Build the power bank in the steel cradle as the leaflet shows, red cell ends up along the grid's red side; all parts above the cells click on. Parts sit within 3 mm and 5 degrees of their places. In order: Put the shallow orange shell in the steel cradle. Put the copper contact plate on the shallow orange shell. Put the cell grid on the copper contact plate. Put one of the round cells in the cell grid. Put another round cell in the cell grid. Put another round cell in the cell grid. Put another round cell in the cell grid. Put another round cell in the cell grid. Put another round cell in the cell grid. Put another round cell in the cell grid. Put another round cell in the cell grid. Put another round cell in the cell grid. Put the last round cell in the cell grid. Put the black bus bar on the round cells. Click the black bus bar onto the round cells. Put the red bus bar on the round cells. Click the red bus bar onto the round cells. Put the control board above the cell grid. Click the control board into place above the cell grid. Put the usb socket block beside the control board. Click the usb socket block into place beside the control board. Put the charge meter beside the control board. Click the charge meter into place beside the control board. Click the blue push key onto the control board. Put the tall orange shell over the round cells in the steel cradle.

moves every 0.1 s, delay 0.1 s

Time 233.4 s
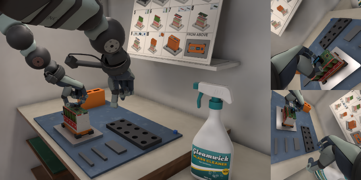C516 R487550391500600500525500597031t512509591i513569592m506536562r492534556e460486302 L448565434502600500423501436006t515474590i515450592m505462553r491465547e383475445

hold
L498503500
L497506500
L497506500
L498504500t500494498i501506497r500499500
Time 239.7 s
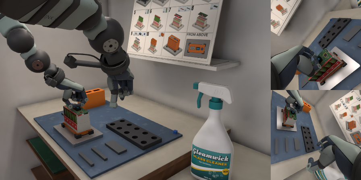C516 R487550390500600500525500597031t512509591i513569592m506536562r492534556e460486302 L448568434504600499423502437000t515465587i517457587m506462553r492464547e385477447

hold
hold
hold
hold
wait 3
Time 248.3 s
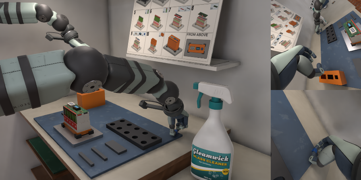C516 R531593432500600500558500582003t514527591i515549593m505536562r492534555e472520361 L443541489501600500405501531013t514478590i514443591m506463562r492466556e353487474

R498499498t501504497i501496496m501500497r500500497
R499494498
R497490498t501506498i501495498m500500497
R493489498501501500500m500500497r500500498
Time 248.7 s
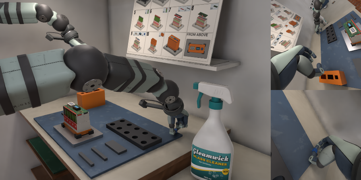C516 R530592432500600499557500582002t515528589i516549591m506536559r492534552e472518360 L443541489501600500405501531013t514478590i514443591m506463562r492466556e353487474

R486487498501502500500r500500498
R479486496500503500500m500500497r500500498
R470484496500504500500
R459482496500505500500m500500497r500500498
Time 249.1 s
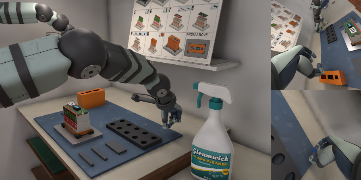C516 R521586431500600500561500579002t515528590i516549591m505536556r492534550e472509355 L443541489501600500405501531013t514478590i514443591m506463562r492466556e353487474

R454482495501505499500
R452482495501505499500
R452483494500505500500m500501499r500501498
R452483495500505500500
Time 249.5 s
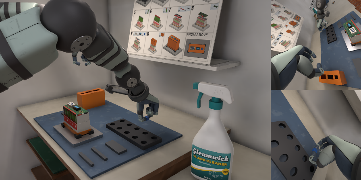C516 R501578430502600502567498574002t515528590i516549591m505536554r492534549e469496350 L443541489501600500405501531013t514478590i514443591m506463562r492466556e353487474

R452483495500506500500
R453483495500506500500
R453483495501505500500
R453483495501505500500
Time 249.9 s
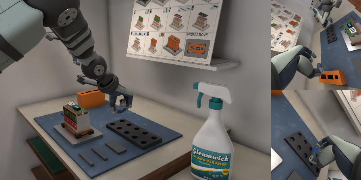C516 R480570429503600503573496568002t515528590i516549591m505537554r492535547e461486351 L443541489501600500405501531013t514478590i514443591m506463562r492466556e354487474

R453484495500506500500
R452485495500506500500e476484513
R455490495500505500500e478489514
R463497495500504500500
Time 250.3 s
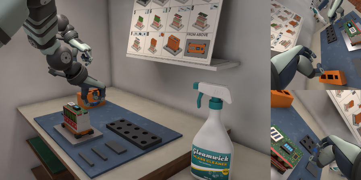C516 R459564429503600503578495562002t515528590i516549591m505537554r492535547e451479357 L443541489501600499405501531013t514478590i514443591m506463562r492466556e354487474

R474504496500503500500 L500499498
R485510497500502500500
R494509499
R498504499
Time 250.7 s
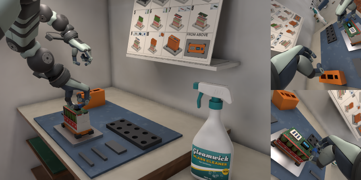C516 R451567428504600503580495560002t515528590i516549591m505537554r492535547e447479362 L443541489501600500405501531013t514478590i514443591m506463562r492466556e354487474

R500501498501501500500
hold
R499499498500500500500
R500501499
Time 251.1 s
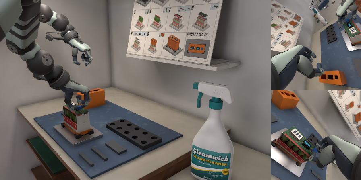C516 R451567428504600504580495559002t515528590i516549591m505537554r492535547e446479362 L443541489501600500405501531013t514478590i514443591m506463562r492466556e354487474

R502504499
R502505499
R501504499
R500503499
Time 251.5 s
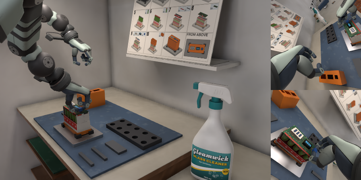C516 R452569428504600503580495559002t515528590i516549591m505537554r492535547e447480363 L443541489501600500405501531013t514478590i514443591m506463562r492466556e354487474

R499503498
R499504498
R499505498
R500505499
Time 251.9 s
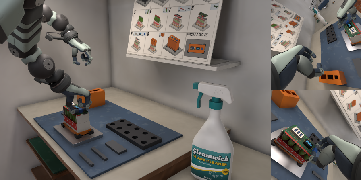C516 R452570428504600504580494559002t515528589i516549591m505537554r492535547e447480364 L443541489501600500405501531013t514478590i514443591m506463562r492466556e354487474

R500504499499500501500
hold
hold
R499501498
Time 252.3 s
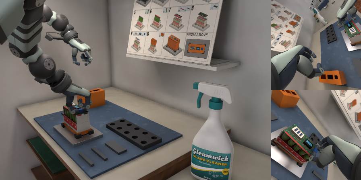C516 R452570428503600503581495559002t515528589i516549591m505537554r492535547e447481364 L443541489501600500405501531013t514478590i514443591m506463562r492466556e354487474

R499499498t500504499i500496499m500501499r500501500
Rt500501500i500498500m500500499
Rt500499500i500500499m500499500r500499500
Ri500501500m500499501r500499500
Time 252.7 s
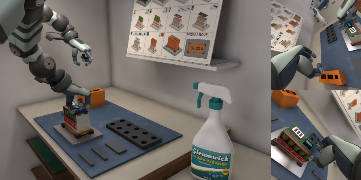C516 R452570428503600503581496559003t515528590i515549591m505537553r492536547e447480364 L443541489501600500405501531013t514478590i514443591m506463562r492466556e354487474

Rt500499500
Rt500499500i500502500
Rt500498500
hold
Rt500498500i500501500
R500498499
R500495499i500501500
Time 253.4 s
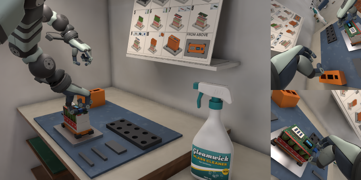C516 R452570428503600503580496559007t515525589i516552591m505537554r492535547e447480364 L443541489501600500405501531013t514478590i514443591m506463562r492466556e354487474

R500489498500499501500i500502500m500500502r500500502
R500485497499498501500t500498501i499504501m500500505r500499504
R501485496499498502500i499504501m500500505r500500505
R502486496499498502500t500498501m500500505r500499505
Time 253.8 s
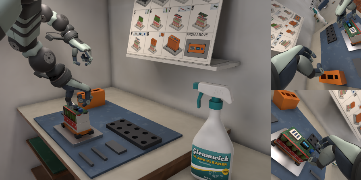C516 R452565428501600502579498561010t515524590i515555592m505537558r492534551e448478359 L443541489501600500405501531013t514478590i514443591m506463562r492466556e354487474

R502489496499498501500m500500504r500500504
R501494497i500501500m500500503
R501497498r500500502
Rm500500501
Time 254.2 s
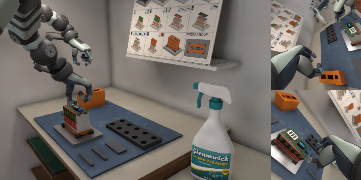C516 R453562427500600501578499562011t515523590i515556592m505536562r492534555e448476357 L443541489501600500405501531013t514478590i514443591m506463562r492466556e354487474

hold
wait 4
R501499498
hold
hold
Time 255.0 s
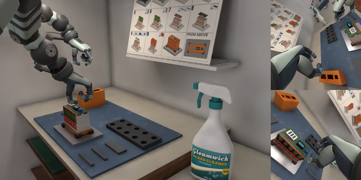C516 R453561427500600501578499562011t515523590i515557592m505536562r492534555e448476356 L443541489501600500405501531013t514478590i514443591m506463562r492466556e354487474

hold
Lt500501501i500499502m500500501
R499500499 Lt500505507i500493509m499500510
Lt500517513i501481513m498491527
Lt501526513i504473511m499467540
Lt499527506i505479505m500450533
